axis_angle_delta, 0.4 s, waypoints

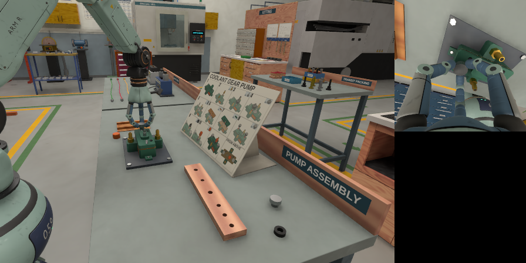R 346 333 89, 0 0 -100, -12 -99 0, 24, tips 0 -19 146, 17 10 146, -19 10 145. Base. Camera 263 -536 409, 32 87 -38, 94 -33 2

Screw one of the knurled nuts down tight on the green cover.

position: -0.1 -0.1 -0.1; rotation: 0.00 0.00 -1.00 22.2; gripper: 1.0; thumb: 0.0 1.2 -0.5; index: -1.6 -0.7 -0.7; middle: 1.5 -0.8 -0.7
base: 0.0 0.0 0.0
